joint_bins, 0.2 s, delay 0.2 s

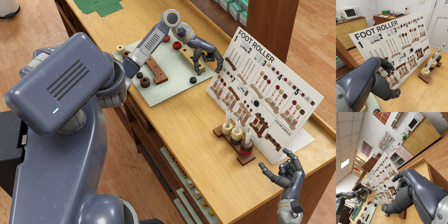R joints 28 35 -51 65 117 -58 -1, 533 30 1022, -36 93 -1, 93 36 0, 50, tips 15 3 124, 15 91 125, 6 44 75, -10 40 66, -21 39 60. L joints 86 50 -47 80 81 -92 -15, 423 453 1006, -1 -51 -86, -100 2 0, 53, tips 15 -13 124, 24 -81 125, 7 -81 125, -10 -40 66, -21 -39 60. Torso joints 630. Base. Camera 231 -490 1972, 1 63 -78, 99 -14 -10

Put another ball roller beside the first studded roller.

128 128 128 128 128 128 129 132 128 128 128 128 128 128 128 128 128 128 128 128 128 128 128 139 126 135 119 112 145 142 143 128 128 128 128 128 128 128 128 128 128 128 128 128 128 128 127 128 128 128
